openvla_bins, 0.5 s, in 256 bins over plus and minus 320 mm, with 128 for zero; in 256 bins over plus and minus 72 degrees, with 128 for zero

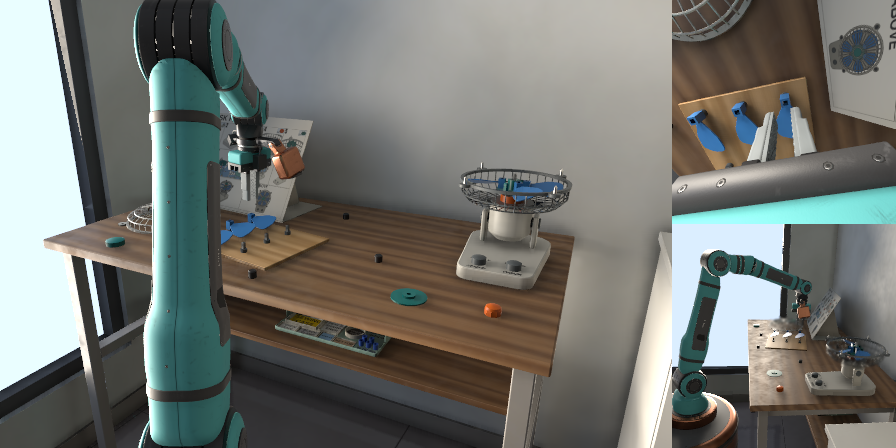R -226 -77 1330, -5 94 35, 58 -25 77, 18. Base. Camera 441, 0 -95 -32

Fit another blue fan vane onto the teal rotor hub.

128 129 128 128 128 128 42 128 128 128
